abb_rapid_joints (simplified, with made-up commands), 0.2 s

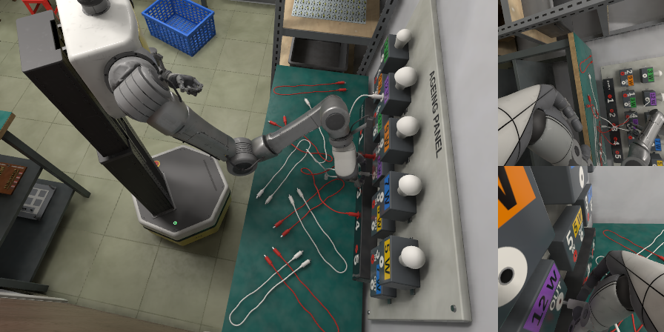R joints 27 15 16 97 -29 -106 118, 604 -555 1000, 61 -20 -77, -58 -78 -26, 2, tips 17 37 122, 19 61 124, 7 49 68, -11 47 60. L joints -43 23 -15 126 110 -39 16, 238 85 878, 10 -96 27, -90 3 44, 11, tips 16 -31 123, 18 -70 124, 7 -47 80, -11 -44 71. Torso joints 796. Base. Camera 140 -790 1868, 16 42 -90, 92 -39 -2
T_ROB_R: MoveAbsJ [27.2,14.9,16.2,97.0,-29.4,-106.1,117.8], v10, fine, tool0;
T_ROB_R: g_MoveTo 1.6;
T_ROB_R: Set_thumb [17.4,36.9,122.0];
T_ROB_R: Set_index [19.0,60.6,123.7];
T_ROB_R: Set_middle [7.5,48.8,67.6];
T_ROB_R: Set_ring [-10.7,46.9,60.0];
T_ROB_L: MoveAbsJ [-43.3,22.7,-15.3,126.5,109.9,-39.1,16.4], v10, fine, tool0;
T_ROB_L: g_MoveTo 11.1;
T_ROB_L: Set_thumb [16.5,-31.3,122.7];
T_ROB_L: Set_index [17.8,-70.2,123.9];
T_ROB_L: Set_middle [6.8,-47.0,80.1];
T_ROB_L: Set_ring [-10.8,-43.9,71.2];
Set_torso [796.1];
Set_base [0.0,0.0,0.0];

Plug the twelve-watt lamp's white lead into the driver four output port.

T_ROB_R: MoveAbsJ [27.7,15.2,16.3,96.0,-29.2,-105.9,117.8], v30, fine, tool0;
T_ROB_R: g_MoveTo 0.0;
T_ROB_R: Set_thumb [18.6,42.8,120.1];
T_ROB_R: Set_index [20.0,54.5,120.6];
T_ROB_R: Set_middle [7.4,48.0,68.2];
T_ROB_R: Set_ring [-10.7,47.0,60.0];
T_ROB_L: Set_thumb [16.5,-30.7,122.8];
T_ROB_L: Set_index [17.7,-69.8,123.7];
T_ROB_L: Set_middle [6.7,-47.3,80.6];
T_ROB_L: Set_ring [-10.8,-43.9,71.3];
Set_base [0.2,-0.1,0.0];
